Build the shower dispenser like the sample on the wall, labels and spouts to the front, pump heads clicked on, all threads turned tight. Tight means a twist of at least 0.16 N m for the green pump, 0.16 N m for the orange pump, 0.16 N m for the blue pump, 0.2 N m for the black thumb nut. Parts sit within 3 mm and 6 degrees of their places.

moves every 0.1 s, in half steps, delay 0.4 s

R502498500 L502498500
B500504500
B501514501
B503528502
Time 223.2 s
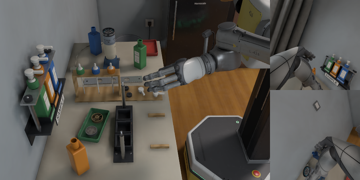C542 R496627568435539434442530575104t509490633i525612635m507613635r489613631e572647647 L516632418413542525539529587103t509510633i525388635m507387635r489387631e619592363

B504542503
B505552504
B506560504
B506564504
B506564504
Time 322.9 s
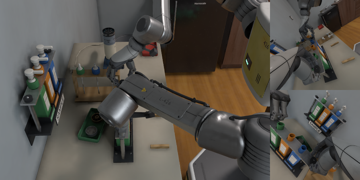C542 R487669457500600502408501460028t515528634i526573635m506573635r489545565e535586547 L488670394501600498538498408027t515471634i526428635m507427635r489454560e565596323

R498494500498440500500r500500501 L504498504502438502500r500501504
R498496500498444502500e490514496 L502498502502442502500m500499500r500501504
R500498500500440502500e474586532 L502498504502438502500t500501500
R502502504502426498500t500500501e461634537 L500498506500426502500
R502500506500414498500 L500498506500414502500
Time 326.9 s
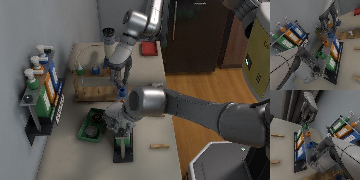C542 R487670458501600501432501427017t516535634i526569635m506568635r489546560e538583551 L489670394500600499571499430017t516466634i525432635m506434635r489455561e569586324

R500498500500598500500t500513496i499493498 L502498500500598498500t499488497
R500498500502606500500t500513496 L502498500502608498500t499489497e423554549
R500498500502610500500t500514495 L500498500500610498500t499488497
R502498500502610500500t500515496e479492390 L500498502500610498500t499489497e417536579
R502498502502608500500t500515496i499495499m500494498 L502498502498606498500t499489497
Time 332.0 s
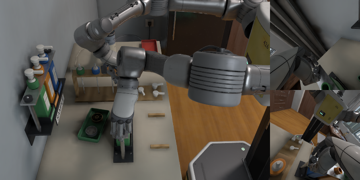C542 R487670458500600500599500485029t515528634i526573636m507573635r489544571e522614517 L488670394500600500517500598029t515472634i526427635m507427635r489457571e543584355

R502498502500552500500t500505498i499496499m500497498e505494544 L504498502500550500500i500504500m500504500e518500470
R504498502498576502500t501511496i498493498m500495497r500500497 L504498500500576502500t500497500m500499500
R504498502498596502500t501515495i498491497m500494497e519482596 L504498500500596502500t500497499i499502499m500502499
R502496502498606500500t501514496r500500497 L504500502500606500500t501491498i499504499m500505498r500499497
R502496502498610500500t501514496r500500497e535464596 L504500500500608500500t501486496i499506498m499508497r500500497e563518417
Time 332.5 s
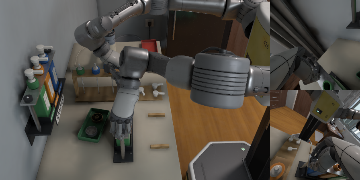C542 R487670457500600501595500468019t516532634i526568635m507568636r489544571e523613523 L488670395501600500534500594020t515468634i526432635m507432635r489457571e545584351

R504496502498610502500t501514496r500500497 L504498498502608500500t501487496r500500497
R504496502498606502500t501514496r500500497e541426563 L504498498502606500500t501486496i499507498m500508497r500500497
R502498502498594502500t501513496r500501497 L502498498502594500500t501487496m500509497r500500497
R502498502498582502500t501513496r500501497 L502498498504582502500t500487496r500499497e538502469
R502498502498574502500t501513496r500501497e530394472 L502498498504574500500t500487497r500499497
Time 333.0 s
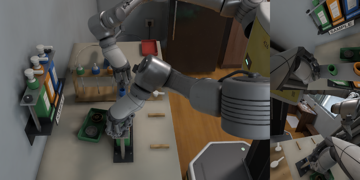C542 R487670458500600502536501407017t516534633i526567635m507567634r489544566e530604548 L489670395501600499594500535017t516467634i526434635m506432635r489456568e560587331

R502496502498566502500t501513496r500501498e524410464 L502500498502568500500t500487497r500499497
R506498502500560500500t501513496e510478496 L502500498502560500500t500487497r500499497e502464518
R506498502500558500500t501513496r500502499e492546530 L500500498500558498500t500487496e492458528
R504498502498560502500t501513496e484568534 L500498498500556498500t500488496r500499498e486488518
R502498502498564502500t500512497 L500500498500558500500t500487496r500499499e482536494
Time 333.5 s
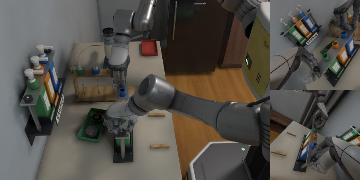C542 R487670458501600501456501410017t516534634i526567635m507567634r489545561e539580548 L489670395500600499588500453017t516466634i526434635m507432635r489455563e569586324

R502496500500566502500t500512497m500493498 L502500498500562500500t500486496e478570482
R502498498500566500500t500511497 L502500498500566498500t500486496m500508497
R502498500500580500500t500512496i498490497 L500500498500580498500t500487496
R502498500500598500500t500512496 L500498500500598498500t500487496
R502498500502608500500t500512496e471488404 L500498500502606496500t500487496e423558547
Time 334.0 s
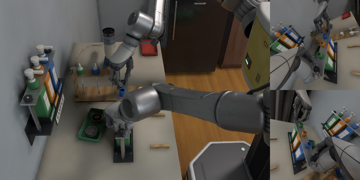C542 R487670458501600500419500441017t516535633i526568635m507568635r489547560e536589551 L489670394499600499558500418017t516467634i526434635m507432635r489454560e568588324

R502498500502610500500t500513496 L500500500502608496500t500488496
R502498500504610500500t500513496i498492498e480490390 L500498502500610498500t500488496e417540575
R502498500504606498500t501514496m500495498 L500500502500608498500t500488496m499510496
R504498500502590498500t501514496e493492406 L502498502498590498500t500488496e435522573
R504498500502572498500t501514496 L502498502498570498500t500488496
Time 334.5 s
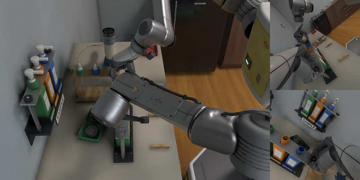C542 R487670457500600498401501517017t516534634i526566635m507567635r489547560e530588534 L489670394499600500482500402017t516466634i526433635m507432635r489454560e554602331

R504496500502542500500t501514496 L502498504498540498500t499488497
Rt501514496 L502498502498516498500t499488497
Rt500514496 L502498502t499487497m500509497
Rt500514496 Lt499487496
Rt500509497i499494498m500497498 Lt499487496
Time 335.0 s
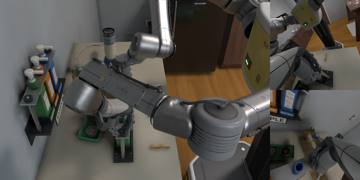C542 R487670457500600499444501583017t516534634i526566635m507567635r489547560e528587515 L488670394500600501416500445017t516466633i526434635m506432635r489454560e541607345

Rt500509497 L502498502t499487496
Rt500509498 Lt499487496
R504496502t500509498m500496499 Lt499487496
Rt500509498 Lt499487496
Rt500509498 Lt499487496m500509496
Rt500509497 Lt499487496
Rt500509497 Lt499487496
R504496502500498500500t500505499i499496499m500498499 L502498502500496500500t499493498i499504499m500505498
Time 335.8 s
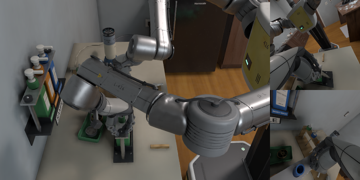C542 R487670457500600500445500583017t516534634i526567636m507568635r489547560e528587514 L488670394500600500416500446017t516466634i526434635m507432635r489454560e541607345

R504496502500490500500t500501500i500499500m500499500 L502498502500490500500t500499500i500501500m500501500
R504496502500474500500t500499500i500501500m500501500 L502498502500476500500t500501500i500499500m500499500
R502496502500454500500 L502496502500454500500e520494474
R502496502500432500500t500499500i500500499m500501500e505496554 L502496502500430500500t500501500i500499500
R502496502500410500500t500499500i500501500m500501500 L502496502500410502500t500501500i500499500m500499500
R502496502498396500500t499496500i500504500m500504500e515508598 L502496502500396502500t499504500i500496500m500496500e565470433
R502498504498392498500t499496500m500504499 L504496502500390502500t500503500
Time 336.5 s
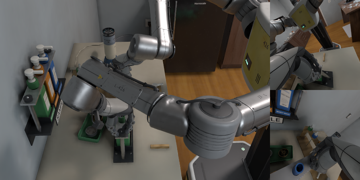C542 R487670457500600500434500575020t516533634i527569636m507569635r489547560e529586518 L488670394500600500423500436020t516468634i526433636m507430636r489454560e543607342

R502498506498392500500t500497500e521522598 L502496502502390502500
R502500504498396500500i500502500m500501500r500498505 L502496502502396502500i499498500r500502505e562450465
R502498504496402500500i499501500m500500501r500497507 L502498502502402502500t500501500r500503507
R500498504496418500500r500497507 L504496504502418502500r500502507e534438500
R498498504496432500500m500499500r500499505 L504496504502430502500r500501506
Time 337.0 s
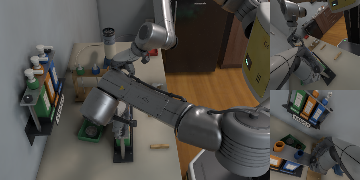C542 R487669457501600501400501501028t515529634i526572636m507574635r489547560e533587541 L488670394500600498497498400027t515471634i526428636m507427636r489454560e560598327

R500500502498438498500r500500504e512470500 L504496502500438502500r500500504
R500500502500438498500e512450478 L506500504500440502500e508500494
R500496502500440500500 L506500504500440502500
R500496500498440502500e494504492 L504500500502438502500
R500498500500438502500 L500496502502436502500
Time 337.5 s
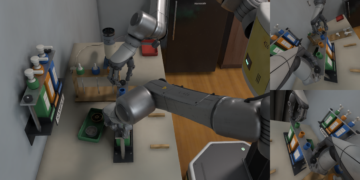C542 R487670457500600501427501432029t515528634i526573636m507574635r489544569e537586552 L488670394501600499567499426029t515472634i525427636m507426636r489457570e569584326

R502500504500430500500 L500498504500428502500
R504500504500420498500 L500498506498420502500
R504498504500410498500 L502498504500412500500e449496543
R504498502500398498500 L502498504500402500500
R504498500500392498500e455574419 L502498502498394500500
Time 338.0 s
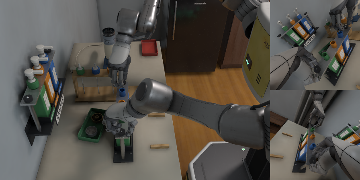C542 R487669457499600501480501402029t515528634i526573636m507573635r489544571e536590551 L489670394500600500598500479029t515472634i525427636m507426636r489457571e568589324

R504500500502390498500 L502498502498390500500e425482591
R504500500502388500500 L502498502498390498500
R504500502502388500500e472526376 L504498502498390498500
R504500502504404500500 L506498504498404498500
R504500502504432500500 L506500504498432498500
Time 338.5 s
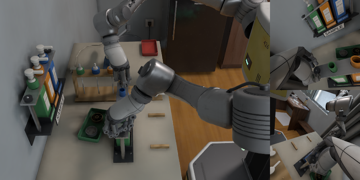C542 R487669457499600499555500417029t515528634i526573636m507573635r489544571e526610539 L488670394500600501584500554029t515472634i525427636m507426636r489457571e553587338

R504502502504460500500 L506500502498460498500
hold
L504498504498496498500
hold
L502498502
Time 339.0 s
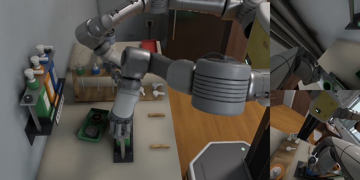C542 R487670457500600498598499481029t515528634i526573636m507573635r489544571e522614519 L488670394499600501521500598029t515472634i525427636m507426636r489457571e543586353

hold
R502498502
hold
R502500502
hold
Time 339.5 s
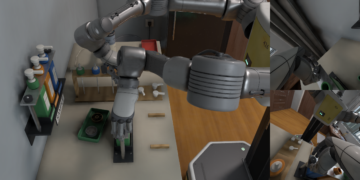C542 R487670457500600500599500485029t515528634i526573636m507573635r489544571e522614518 L488670395500600500517500599029t515472634i525427636m507426636r489457571e542586354

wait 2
R502498502t500503500i500496500m500496500 L502498502500502500500t500497501i500504500m500504500
R502496504500502500500t501504500i500494500m500495500 L502498500502504500500t501496501i500506500m500506500e500498502
R502496504502508500500i500494500m500495500 L502498500502508502500t501495500i500506500m500506500
R502498502500516500500t501503500i500495500m500495500 L502498500500514502500i500502500m500502500
R502498502500532502500t500503501i500499500m500500499e502498524 L502498502500532500500t501493498i500503499m500503498
R502498504500552502500t500501500i500497499m500499499 L502498502500552500500t501487496i499505498m500506497r500500497
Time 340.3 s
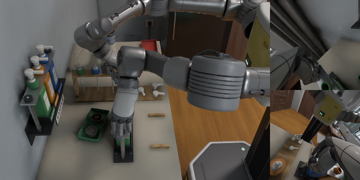C542 R487670457500600500599500484023t515530634i526570636m507570635r489544571e522614518 L488670395501600500518500598023t515470635i525430636m507430636r489457571e543586354

R502500502500576500500t500507498i499494498m500496498r500500499e513490572 L502498500500576500500t501483495i499507498m499507497
R504500502498596500500t501512495i498491497m500492497r500500497 L504498500500596500500t501484495i499507498r500500497
R504498502498606500500t501514495i498491497m500492497e527474602 L504496500500606500500t501485495m500507497r500500497e559514415
R502498502498610502500t501515496m500492498r500500497 L504498498502608502500t501485495r500500497
R502496502498610502500t501514496r500500497e539446585 L504498498502608502500t501485496r500499497e569518421
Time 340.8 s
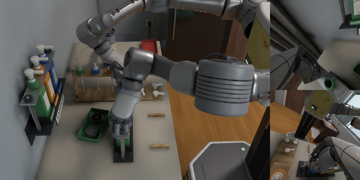C542 R487670458500600501586501450019t516532634i526567636m507569635r489544571e523612528 L488670395500600500552500585018t516467634i525434635m507432635r489457569e547586347

R502496502498608502500t501514496r500500497 L504498498502608502500t501485496r500499497
R502498502498594502500t501514496m499492497r500500497e536420533 L502498498502594500500t501485496r500499497
R502498502498580502500t501514496r500501497 L502496498502580500500t501485496r500499497
R500498504498572502500t501515496r500501497e528406480 L500498498502572500500t501486496m499508497
R502498504498566502500t501515496r500501497e522424476 L502498498502568500500t501486496r500499498e514476502
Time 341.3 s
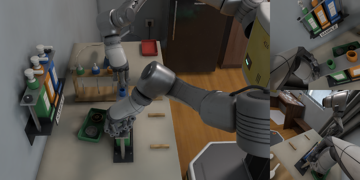C542 R487670458500600502508502400018t516533634i526567635m507568635r489544566e532600550 L489670395501600499600499507017t516466634i526434635m507432635r489456564e563589327

R504498502500562500500t501514496e508484502 L502498498502564500500t501486496r500499499
R504498502500562500500t501514496r500501499e492542524 L498498498500560500500t500486496
R502498504498564502500t501514496 L498498498500560500500t500486496i499508497r500499500e486492514
R502498504498566504500t501514496r499501499 L498498498500562500500t500486495e482536496
R502498502500566502500t501513496 L500498500500566500500t500485496e476572484
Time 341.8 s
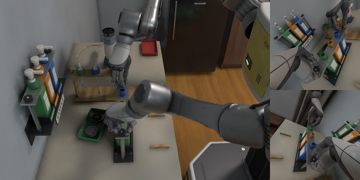C542 R487670457501600501447502415017t516533634i526567635m506567635r489545561e538582550 L489670394501600500583499445017t516466634i526433635m507431635r489454560e570586324

R502498500502570500500t501513496i498490497 L500498498500570500500t500485495i498507498e466584490
R502498500502584500500t501513496 L500498500500584498500t500486496
R502498502502598500500t500513496 L500498500502600498500t500486496
R500498502502608500500t500513496e471490404 L498498502502608498500t500487496
R502498502502610502500t500513496 L500498502502610498500t500487496
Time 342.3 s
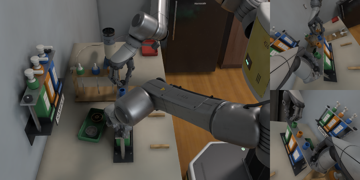C542 R487670457501600500409501458017t516534634i526567635m506568636r488546560e535590550 L489670394500600499540499408017t516466634i526433635m507432635r489453560e566594323

R502498502502608502500t501514495e479492392 L500498502500610498500t500487496e417534581
R502498502502604500500t501515496e487492398 L500498504498604498500t500487496i499509497
R504498502502586500500t501515496i499492498e493492408 L500496504498588498500t499487496
R504498500502562500500t501515496m500494498 L502496504498564498500t499487496e457506559
R504496502502534500500t501515496 L502496504498536500500t499487496
